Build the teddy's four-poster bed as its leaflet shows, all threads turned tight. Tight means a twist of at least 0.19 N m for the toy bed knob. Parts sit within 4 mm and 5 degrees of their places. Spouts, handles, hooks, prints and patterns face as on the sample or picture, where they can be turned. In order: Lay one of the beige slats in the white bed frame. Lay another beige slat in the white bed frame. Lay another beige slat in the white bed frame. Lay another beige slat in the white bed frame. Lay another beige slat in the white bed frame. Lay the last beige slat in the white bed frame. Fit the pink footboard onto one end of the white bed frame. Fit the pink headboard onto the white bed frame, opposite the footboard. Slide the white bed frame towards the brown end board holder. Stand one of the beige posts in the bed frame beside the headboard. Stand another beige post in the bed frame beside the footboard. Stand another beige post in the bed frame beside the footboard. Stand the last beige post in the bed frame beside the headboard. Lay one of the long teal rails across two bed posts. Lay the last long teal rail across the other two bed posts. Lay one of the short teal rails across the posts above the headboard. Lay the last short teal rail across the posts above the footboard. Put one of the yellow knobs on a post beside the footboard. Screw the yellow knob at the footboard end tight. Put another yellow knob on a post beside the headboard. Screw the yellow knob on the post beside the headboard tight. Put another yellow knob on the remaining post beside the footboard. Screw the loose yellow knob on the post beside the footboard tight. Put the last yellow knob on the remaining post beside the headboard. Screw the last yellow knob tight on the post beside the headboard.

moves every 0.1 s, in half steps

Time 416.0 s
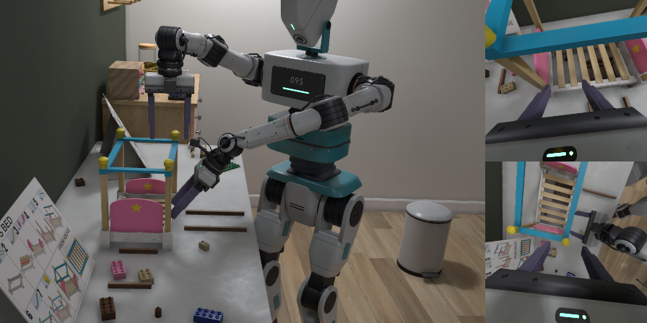C519 R455604600500600500599500513080e479552669 L456665612439579497494500600079e563579596

hold
R500502500
hold
hold
hold
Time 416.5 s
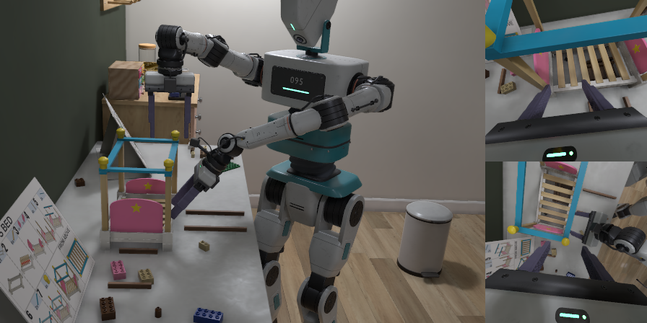C519 R455603600500600500599500514080e479552669 L456665612439579497494500600079e563579595

hold
hold
hold
hold
hold
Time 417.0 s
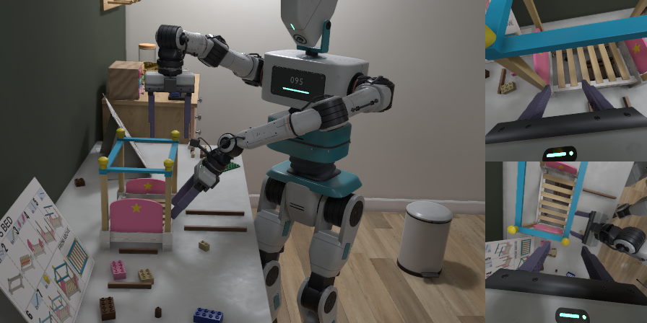C519 R455603600500600500599500514080e479552669 L456665612439579497494500600079e563580595

hold
hold
hold
hold
hold
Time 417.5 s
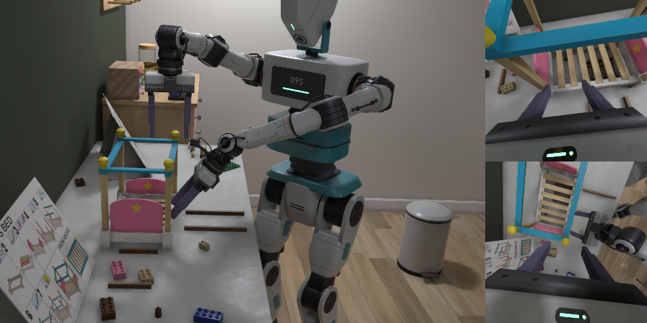C519 R455603600500600500599500514080e479552669 L456665612439579497494500600079e563580595

hold
hold
hold
hold
hold
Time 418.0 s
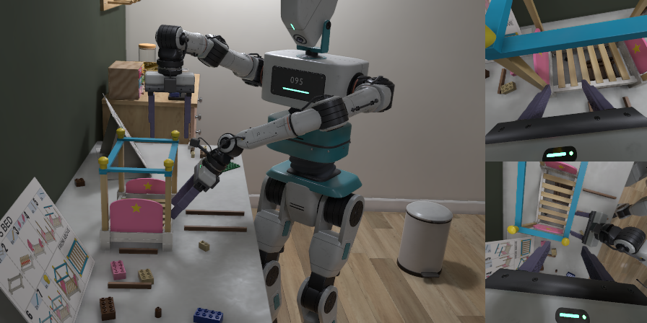C519 R455603600500600500599500514080e479552669 L456665612439579497494500600079e563580595

L503500501
L508498505
L514494508
L522492510
L532490502
